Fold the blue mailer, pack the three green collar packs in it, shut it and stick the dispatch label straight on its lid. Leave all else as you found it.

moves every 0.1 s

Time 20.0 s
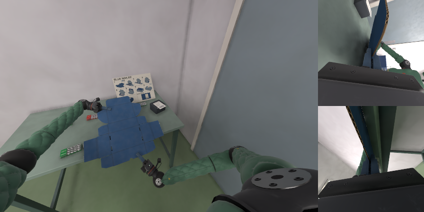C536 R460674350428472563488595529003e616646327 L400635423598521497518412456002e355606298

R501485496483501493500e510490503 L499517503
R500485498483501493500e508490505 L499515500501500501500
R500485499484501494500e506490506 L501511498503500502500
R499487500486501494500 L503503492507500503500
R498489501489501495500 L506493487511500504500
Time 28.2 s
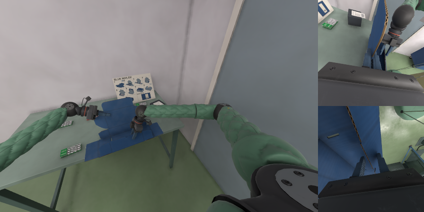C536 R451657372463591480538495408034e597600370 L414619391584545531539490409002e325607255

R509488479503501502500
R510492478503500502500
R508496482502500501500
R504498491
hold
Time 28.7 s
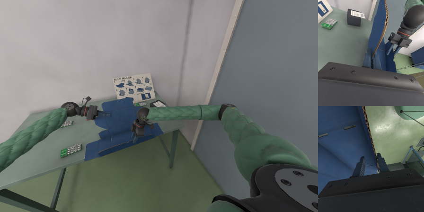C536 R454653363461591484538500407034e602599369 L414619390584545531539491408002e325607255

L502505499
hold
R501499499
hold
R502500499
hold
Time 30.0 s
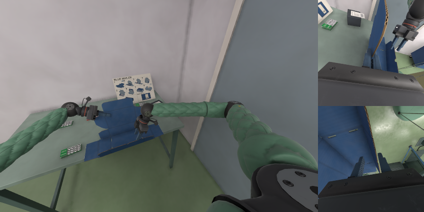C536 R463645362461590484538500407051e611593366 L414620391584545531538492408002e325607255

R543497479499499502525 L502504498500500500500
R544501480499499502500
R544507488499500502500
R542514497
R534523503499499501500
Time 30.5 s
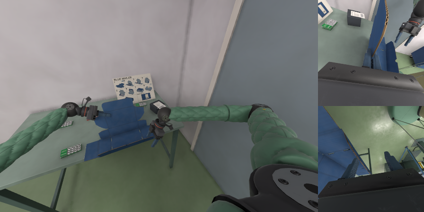C536 R486648355457589483538500408076e634590352 L413620391584545531538492408002e325607255

R523529506e514501488
R507522515
R492510524
R485503526
R482501524 L501504499
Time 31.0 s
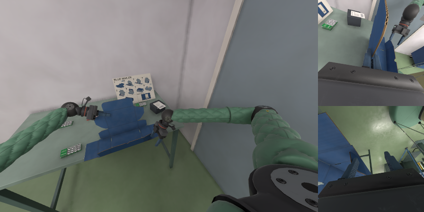C536 R488657365457588481539500408075e635591351 L413619391584545531538492408002e325607255

R478500520
R474499514500500500503
R471499508
R469499504501501500487e468508518
R469498499
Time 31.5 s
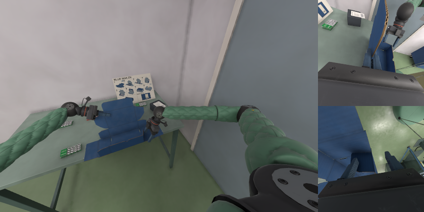C536 R475657372457588481539500408078e622595359 L413619391584545531538492408002e325607255

R470498494500500500460
R472499486500500500460
R475499483500500500463
R485499487
R495499495500500500497
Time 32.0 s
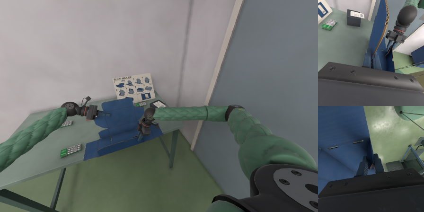C536 R462657367458589481539499408019e611599365 L413619391584545530537492408002e325607255

R500499499501500501491
R501499499500500501496
hold
R500499500
hold
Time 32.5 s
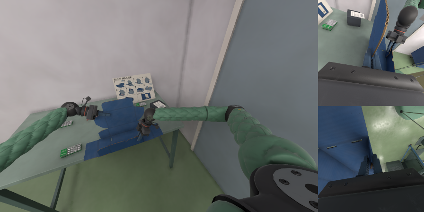C536 R461657367457588481539500408013e610599365 L413619391584545530538492408002e325607255

R500499500501500500497
hold
R500499499500500500500
hold
hold
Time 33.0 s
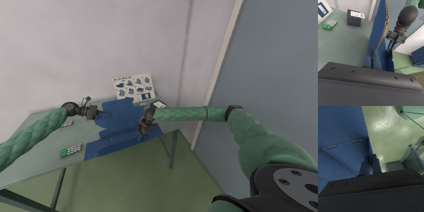C536 R461657367457588482539500408010e610599365 L413619391584545530538492408002e325607255

R502495507500500500540
R504490513500500500540
R507483515500500500540
R510479513501499501537
R514478515504497502500
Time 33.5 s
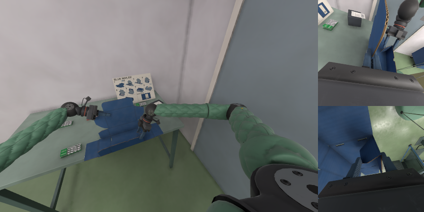C536 R464651373457588482539500408062e613596364 L414619391584545531539492408002e325607255

R518481516506494503460e514487497
R521486520509491505460e518487494 L503504497500501500500
R522493524511488507460 L503504495501501501500
R520500526512487507460 L503504495
R519504527512488507472 L503504495501501501500
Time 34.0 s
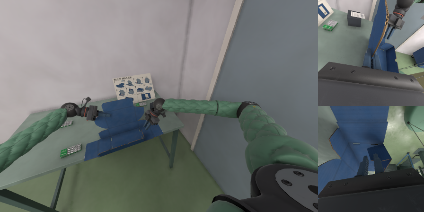C536 R474646385451586488554520418009e624590360 L414619390583545532538494408002e324607254

R516505528512488507500 L503504495502501501500
R513505528512488507500 L503504495
R507505528512488507500 L502504496
R504506528512487507500 L502504497500500500500
R501506527512487506500
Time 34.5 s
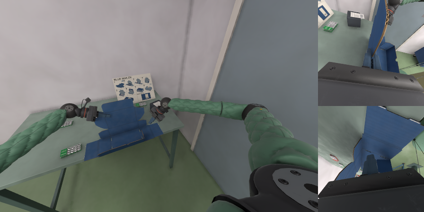C536 R480649400442581494567544440000e629591356 L414619388583545533538497408002e324607252

R500505526512488507500
R497505524512488507500
R495505522512488507500e489509504
R490503519512488507500
R487502517512488507500
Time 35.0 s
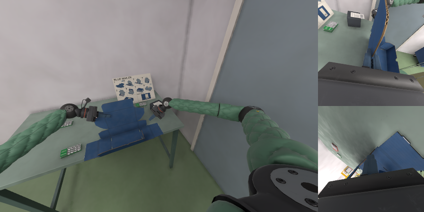C536 R478653414433574497571563469000e626596356 L414620388583545533538498408002e324607252

R484502513512488507500
R482502508512488507500
R477503496512488507500
R474503484511489507500
R489502473507494504500e498508498
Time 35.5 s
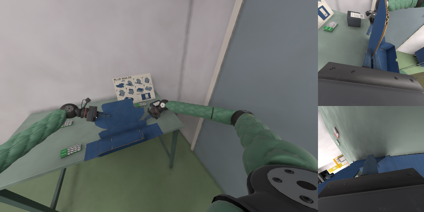C536 R467655415425566496566575500000e620604357 L414619388583545533538497408002e324607252

R505499467e511499494
R507498463e512499493
R499499462e505502496
R488499466500499500500e495504501
R478499471
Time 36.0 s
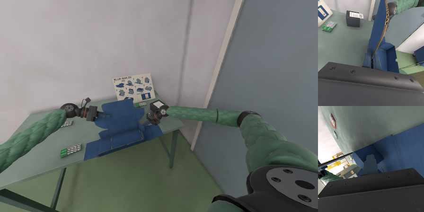C536 R466655397424565497565576503000e625602354 L414619388583545532537497407002e324607253

R469499479
R466499489
R465499501
R467499509
R480498509
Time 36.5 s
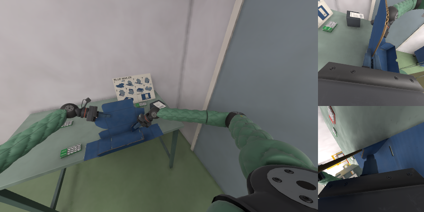C536 R449656394424565496565576504000e611608360 L415619388583545533538497407002e324607253

R496496501
R515488489501502501500
R529478481501504503500e530488489
R531466486502507505500
R527459499503509506500
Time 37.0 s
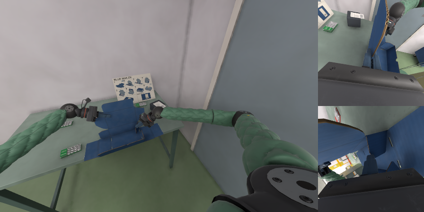C536 R457647389421562502562579501000e622603356 L415620388583545533538498408002e324607252

R525460515503508506500
R524463529503508506500
R518470536503508507500
R509476538503509507500
R496486538503510507500
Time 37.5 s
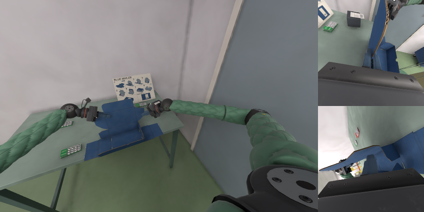C536 R467629405416551518552585496000e632597352 L414620388583545533538497408002e324607253

R487495530503510507500
R497499501503510507500
R513500472503509506500
R523505460503508506500e525514473
R525511460503509506500e526511472
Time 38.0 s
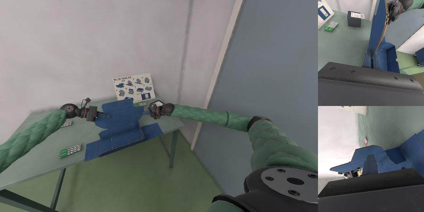C536 R470629403415540535540591493000e637605344 L414619388583545534539498408002e324607252

R523516466503509506500e521515472
R521519471503509507500e517521470
R520520473504509507500e515523468 L500504500
R520519474504508506500e514523467
R521521474503509506500e512525465
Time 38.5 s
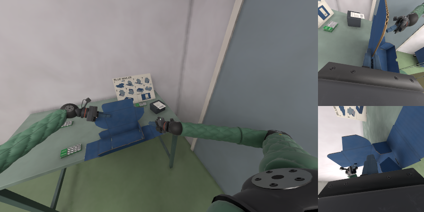C536 R482639387419528551528596493000e648614326 L414620389583545533538497408002e324607253

R519525476503510507500e509527466
R517529478504510507500e505529466
R515535481504510507500e501530468
R514540482504510507500e497531469
R511539484504510507500e492537464
